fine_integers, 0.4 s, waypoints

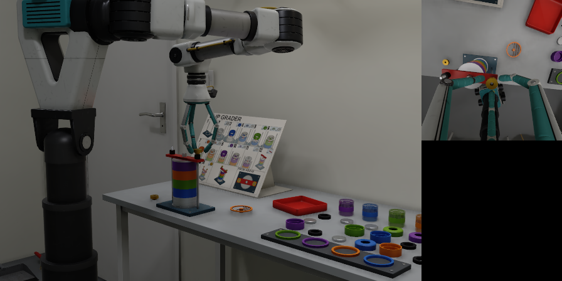R 466 -124 1006, 0 0 -100, -68 -73 0, 39, tips 0 -26 199, 23 13 199, -23 13 200. Base. Camera -1041 -951 1283, 88 45 -14, 46 -89 -1
46630,-12448,100575,29219,-11510,43,3915,0,-2575,19917,2271,1318,19936,-2254,1279,19966,0,0,0

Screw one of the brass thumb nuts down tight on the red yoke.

46643,-12446,100580,29211,-11538,43,2131,0,-1673,19852,1334,714,19861,-1218,668,19790,-4,-1,0
